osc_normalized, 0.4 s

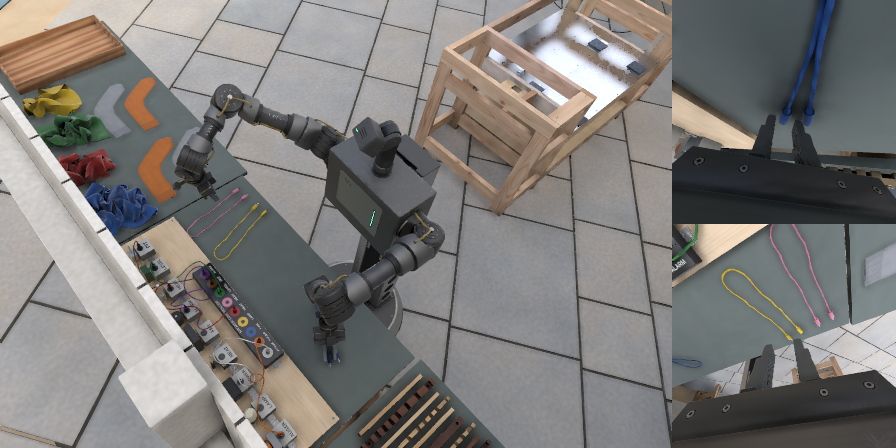R 464 -428 243, -33 6 -94, -17 -98 0, 27. L 447 281 27, 29 51 -81, -87 49 0, 24. Base. Camera 923 640 1745, -41 -38 -83, -77 63 9

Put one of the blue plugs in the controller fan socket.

[0.000, 0.000, 0.000, 0.000, 0.000, 0.000, 0.50, 0.002, 0.001, -0.058, -0.010, -0.005, 0.001, 0.57, 0.000, 0.000, 0.000]
